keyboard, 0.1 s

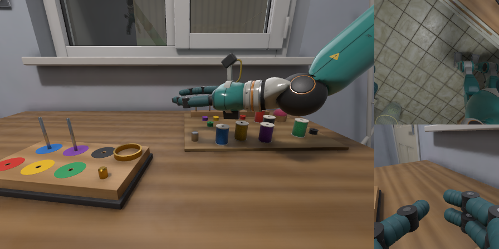R -12 76 395, -87 12 49, 49 -2 87, 15, tips 0 -17 145, 12 16 147, -12 16 147. L -467 -288 -78, 0 100 0, 83 0 56, 126, tips 0 75 145, 12 -74 147, -12 -74 147. Base. Head -34 20. Camera 192, 0 34 94, 100 0 0

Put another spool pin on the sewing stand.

R> d18 w13 e1 x1
